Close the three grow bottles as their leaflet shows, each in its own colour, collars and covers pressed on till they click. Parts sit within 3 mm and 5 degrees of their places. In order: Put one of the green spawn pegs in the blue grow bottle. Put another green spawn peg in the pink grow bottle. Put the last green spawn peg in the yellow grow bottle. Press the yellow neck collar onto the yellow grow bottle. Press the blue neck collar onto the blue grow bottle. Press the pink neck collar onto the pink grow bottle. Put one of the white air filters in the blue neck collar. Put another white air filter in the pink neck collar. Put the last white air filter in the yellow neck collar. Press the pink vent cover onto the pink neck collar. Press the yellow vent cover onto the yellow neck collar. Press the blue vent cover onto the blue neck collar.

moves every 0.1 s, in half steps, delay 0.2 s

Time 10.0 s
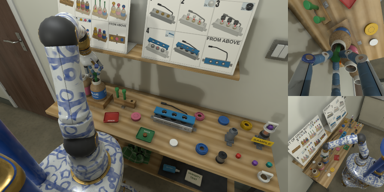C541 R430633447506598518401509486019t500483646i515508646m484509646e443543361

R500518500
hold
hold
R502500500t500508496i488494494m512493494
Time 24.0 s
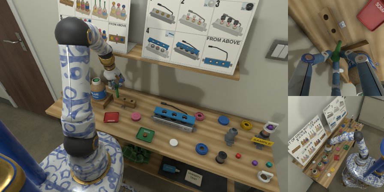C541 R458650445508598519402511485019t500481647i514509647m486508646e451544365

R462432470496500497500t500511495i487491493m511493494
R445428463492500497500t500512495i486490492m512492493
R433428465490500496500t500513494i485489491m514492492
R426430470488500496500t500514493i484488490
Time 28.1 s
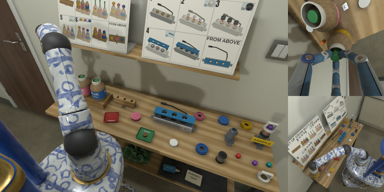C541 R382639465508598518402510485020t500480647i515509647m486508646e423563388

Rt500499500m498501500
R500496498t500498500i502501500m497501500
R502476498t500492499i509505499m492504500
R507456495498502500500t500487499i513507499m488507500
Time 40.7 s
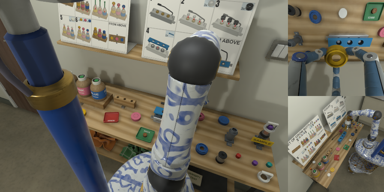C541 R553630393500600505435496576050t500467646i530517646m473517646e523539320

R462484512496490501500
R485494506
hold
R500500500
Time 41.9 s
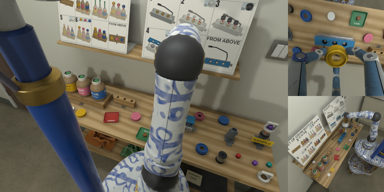C541 R536626398500600500428500569050t500467646i530517646m473517646e516539323

B500544501
Ri463477477m534478479 B500548501
B500551500
B500554500
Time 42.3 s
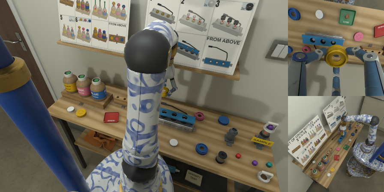C541 R520626405500600500428500569050t500467646i530517646m473517646e502539328

B500555500
B500554500
B500553500
B499551501
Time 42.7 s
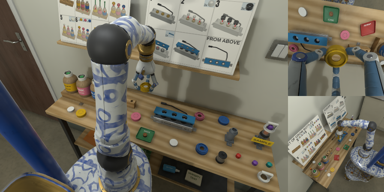C541 R499626413500600500428500569050t500467646i530517646m473516646e481539336

B499548501
B500544500
B500539500
B500533500
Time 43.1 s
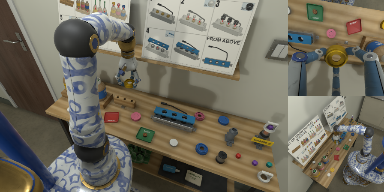C541 R479626420500600500427500569050t500467646i530517646m473516646e461539344

B500527500
B500520500
B500512500
B500505500
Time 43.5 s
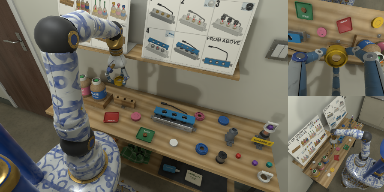C541 R467626425500600500428500569050t500467646i530517646m473516646e448539349

hold
hold
R478500509500494500500
R454500519500486500500
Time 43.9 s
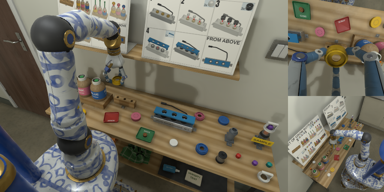C541 R465626425500600500428500569050t500467646i530517646m473516646e445539350

R428502531500478500500
R411502538502472498500
R398504542502468498500
R396502542502468500500
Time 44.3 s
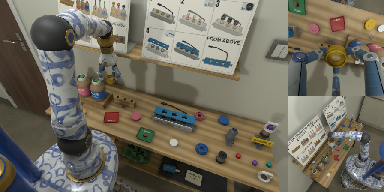C541 R454626430500600500420500560050t500467646i530517646m473516646e444540352

R396502542500468500500
R396502544502468500500
R398504542502468500500
R396504542502468500500
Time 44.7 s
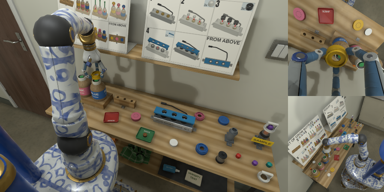C541 R433627439501600500408501540050t500467646i530517646m473516646e441541359

R398502542502468500500
R398502544502468502500
R397504546502468502500
R399504546502468500500
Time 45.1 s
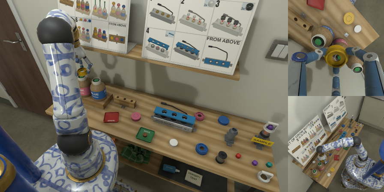C541 R411627448501600501401501517050t500467646i530517646m473516646e436546370

R403502549500470500500i463476477m534480480
R411502550500472502500
R431504548500478502500
R453502537500484502500
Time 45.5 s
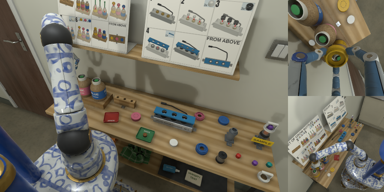C541 R390628458501600501400501495050t500467646i530517646m473516646e428555384

R476500520500490502500
hold
hold
hold
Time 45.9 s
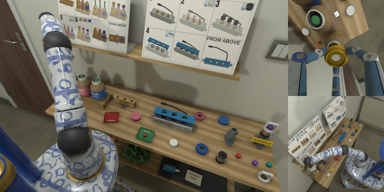C541 R381628464500600500401500484050t500467646i530517646m473516646e421565393

R501518504
R505538509
R504548511
R505548509
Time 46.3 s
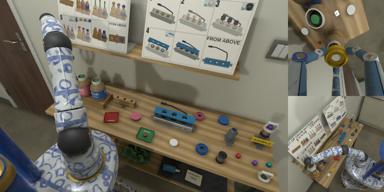C541 R381631465500600500401500484050t500467646i530517646m473516646e422565393

R503542505
R502534500
R500528500
R500524500
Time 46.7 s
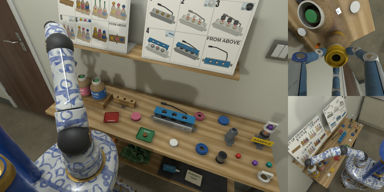C541 R382640466500600500401500484050t500467646i530517646m473516646e422567395

R502522500
R500530500
R500530500i463479479m535479479
R500526500
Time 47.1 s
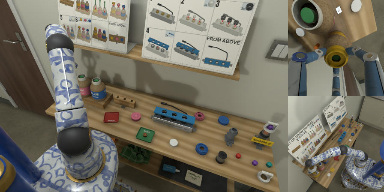C541 R382643466500600501401500484050t500467645i529517645m473516645e422567396

R500516502
R500508502
R500508500
R500508500
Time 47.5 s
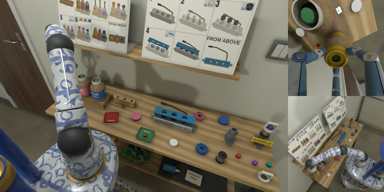C541 R382643466500600500401500484050t500467645i529517645m473516645e422568396

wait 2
R500506500t500516495i480488492m520488492
R500502500t500501500i499500500m501500500
Rt500499500i501500500m499500500
R500502500t500499500i501501500m499500500
Rt500499500m499500500
R500498500t500498500i501501500m499501500
R500480498t500491500i507504500m491505500
R503460494t500485500i512507500m486508500
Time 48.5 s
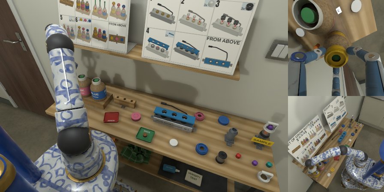C541 R382643466500600500401500484055t500464646i532519646m470517646e422568396

R516448474504504499500t500489501i510505501m489506501
R534448455506508499500i505502501
R560462441506510499500
R579480438504512499500
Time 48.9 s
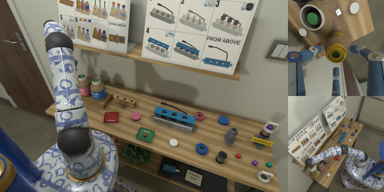C541 R383636464500600501401500485080t500452646i541524646m459524646e423564393

R593494438502516500500
R595500440500516500500
R596504445498514500500
R598508445498514500500
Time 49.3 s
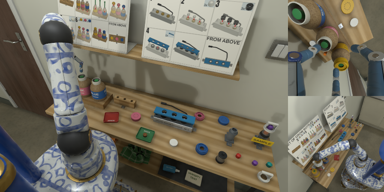C541 R398631452500600506400501494082t500451647i542524647m458525647e433549376

R598510445498516500500
R596510447500516500500
R596510447500514500500
R598512447498514500500
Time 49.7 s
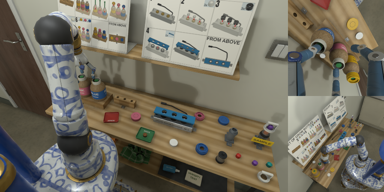C541 R419633440500600506400500505082t500451647i542524647m458525647e439542362

R598516447498516500500
R597518449498516500500
R595520449498516500500
R595522449496516499500
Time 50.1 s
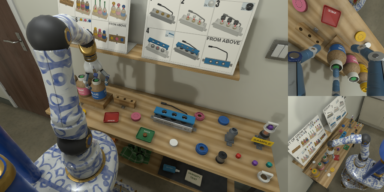C541 R439636429500600506401499516082t500451647i542524647m458525647e442539350

R597524449496514499500
R595524451498514500500
R594526448498516500500
R595526449498516498500
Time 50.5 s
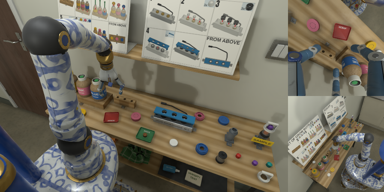C541 R459640418500600505404499527082t500451647i542524647m458525647e443538345

R595526451498514498500
R595524451498514500500
R595524449498516500500
R595526451498516498500
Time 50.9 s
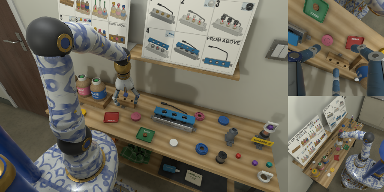C541 R479646408500600505407498537082t500451647i542524647m458525647e446539344

R595526451498516498500
R597524449498516498500
R595524449498514500500
R595526449498514500500
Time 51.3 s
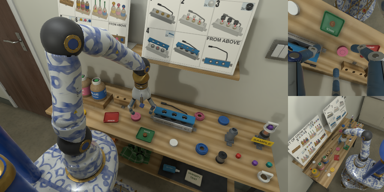C541 R499651397500600504412498548082t500451647i542524647m458525647e452540348

R595526451498516500500
R595526451498516498500
R595526451498514498500e556526527
R597526451498514498500
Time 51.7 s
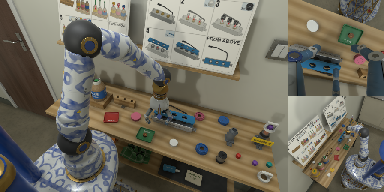C541 R519656386499600503418498557082t500451647i542524647m458525647e463543353

R595524453498516498500
R595526451498516500500
R597528453498516500500
R598528455498516498500
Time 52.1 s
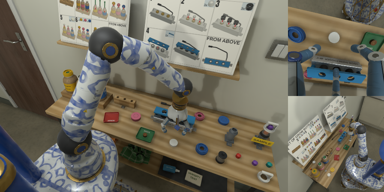C541 R539662376500600502425498566082t500451647i542524647m458525647e476549358

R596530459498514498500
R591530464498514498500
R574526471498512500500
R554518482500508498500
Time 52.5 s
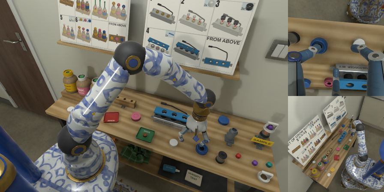C541 R559668366500600501432499574082t500451647i542524647m458525647e492560359

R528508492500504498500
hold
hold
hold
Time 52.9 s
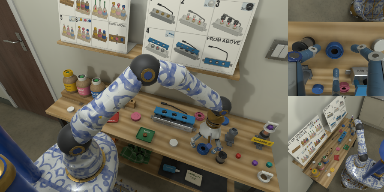C541 R571672361499600500437499578082t500451647i542524647m458525647e501568358

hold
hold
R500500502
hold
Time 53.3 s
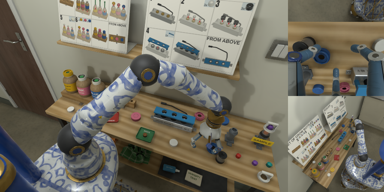C541 R571672361500600500437500578082t500451647i542524647m458525647e501568358

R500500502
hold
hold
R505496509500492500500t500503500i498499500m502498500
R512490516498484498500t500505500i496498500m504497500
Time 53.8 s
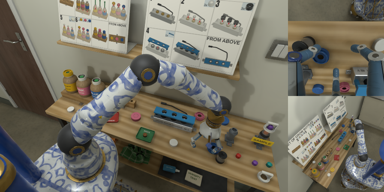C541 R571672362500600500437500578082t500451647i542524647m458525647e501568358

R523488522498476498500t500505500
R533490522498470500500i495497499m505498499
R542500513500466500500t500511498i486492497m514492497
R546510501500468500500t500501500i499500500m501500500
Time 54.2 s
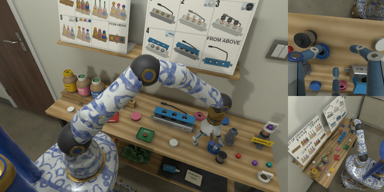C541 R573670365501600499430501571075t500455647i539523647m460523647e501569359

R545516487502472500500
R537522484502478500500
R523532485502486500500
R511540494
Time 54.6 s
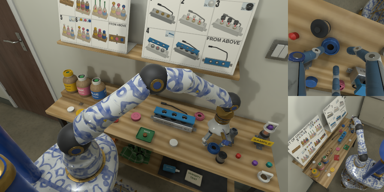C541 R582672365500600500415500553065t500458647i534520646m465520646e508577357

R504540499i501500500
R500536500e504516511
R498520500e500506510
R498508500e497500504
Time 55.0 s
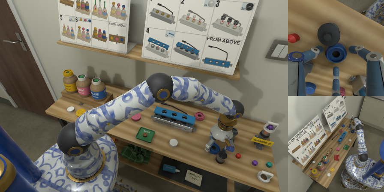C541 R586679364499600500412499548070t500457647i537522647m463522647e512583355

hold
hold
Rt500503500i498498500m502498500
Rt500505500i496497500m504497500
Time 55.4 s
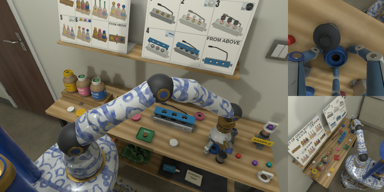C541 R585682363500600500412499548071t500457647i537522647m463522647e513584356

Rt500505500m504497500
Rt500506500i495498500m505497500
Rt500506500i495498500m505497500
Rt500506500i495498500m505497500
Rt500506500i496497500m505497500
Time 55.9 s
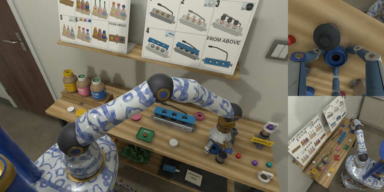C541 R585682363500600500412499548061t500462647i534519647m466519647e513584356

Rt500506498i493495498m508496498
Rt500518493i478487490m523487490
Rt500528487i465480480m535480480
R500496500t500531485i462478477m538478477
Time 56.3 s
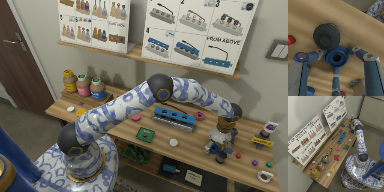C541 R585682364500600500412499548054t500467647i531518647m469518647e513584356

R500476502t500530486
R495454503t500529486
R473434516500496500500
R449426528500492500500i462479478
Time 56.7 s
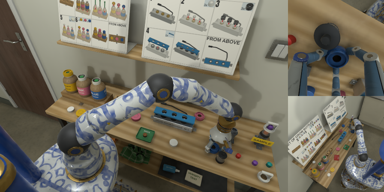C541 R585680364500600500412499548050t500469646i530517646m471517646e512583356

R425432536500490500500
R410444542500490500500
R402456545500488500500
R399462546500488502500
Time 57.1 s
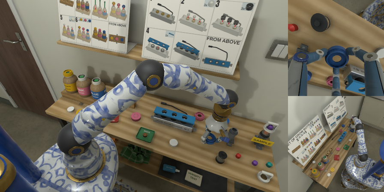C541 R576667369500600501410500544050t500469646i530518646m471517646e503570357

R399468548500488502500
R399472550500488502500
R396474552500488502500
R399476550500488502500
